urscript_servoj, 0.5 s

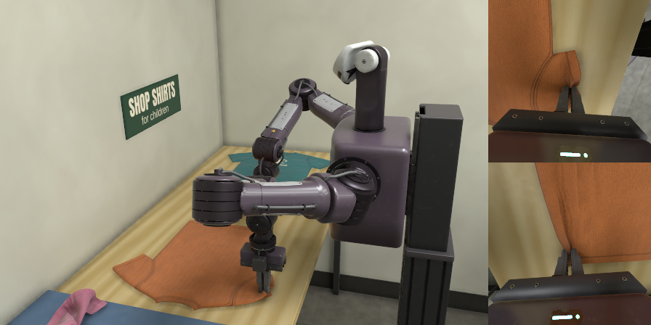R joints 112 38 -123 126 -65 3 82, 368 -144 794, 1 0 -100, 100 2 1, 6. L joints 108 45 -119 141 -70 -4 92, 288 156 794, 0 0 -100, -100 -1 0, 5. Torso joints 615. Base. Camera -31 1159 1539, 32 -88 -35, -94 -33 -4
servoj([1.9564, 0.6695, -2.1441, 2.1976, -1.1294, 0.0479, 1.4345]) # right
rq_move(242) # right
servoj([1.8874, 0.7895, -2.0716, 2.4609, -1.2253, -0.0698, 1.6098]) # left
rq_move(244) # left
set_torso([0.615])
set_base([0.000, 0.000, 0.0000])

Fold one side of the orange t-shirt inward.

servoj([1.9498, 0.6677, -2.1486, 2.1935, -1.1267, 0.0465, 1.4319]) # right
rq_move(238) # right
servoj([1.8827, 0.7906, -2.0750, 2.4583, -1.2226, -0.0752, 1.6056]) # left
rq_move(255) # left
